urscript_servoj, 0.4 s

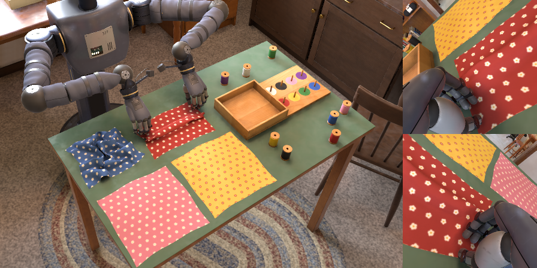R joints 95 28 -90 112 -122 87 -94, 528 -43 18, 0 0 -100, 100 -2 0, 16, tips 15 32 125, 21 62 125, 4 63 125, -12 63 121, -28 65 109. L joints 98 53 -94 120 61 -75 70, 527 180 18, 0 0 -100, -100 2 0, 16, tips 15 -31 125, 21 -62 126, 4 -62 125, -12 -63 122, -28 -65 109. Torso joints 518. Base. Camera 1565 -580 1310, -52 41 -75, 58 81 4
servoj([1.6558, 0.4878, -1.5686, 1.9477, -2.1267, 1.5268, -1.6472]) # right
rq_move(213) # right
set_thumb([0.015, 0.032, 0.125]) # right
set_index([0.021, 0.062, 0.125]) # right
set_middle([0.004, 0.063, 0.125]) # right
set_ring([-0.012, 0.063, 0.121]) # right
set_little([-0.028, 0.065, 0.109]) # right
servoj([1.7169, 0.9179, -1.6434, 2.0941, 1.0640, -1.3164, 1.2291]) # left
rq_move(213) # left
set_thumb([0.015, -0.031, 0.125]) # left
set_index([0.021, -0.062, 0.126]) # left
set_middle([0.004, -0.062, 0.125]) # left
set_ring([-0.012, -0.063, 0.122]) # left
set_little([-0.028, -0.065, 0.109]) # left
set_torso([0.518])
set_base([0.000, 0.000, 0.0000])

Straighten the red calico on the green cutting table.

servoj([1.6536, 0.4884, -1.5706, 1.9494, -2.1300, 1.5257, -1.6444]) # right
set_thumb([0.015, 0.031, 0.125]) # right
set_index([0.021, 0.062, 0.126]) # right
set_middle([0.004, 0.062, 0.125]) # right
set_ring([-0.012, 0.063, 0.122]) # right
set_little([-0.028, 0.066, 0.109]) # right
servoj([1.7126, 0.9178, -1.6447, 2.0950, 1.0588, -1.3140, 1.2309]) # left
set_ring([-0.013, -0.063, 0.122]) # left
set_little([-0.028, -0.066, 0.109]) # left
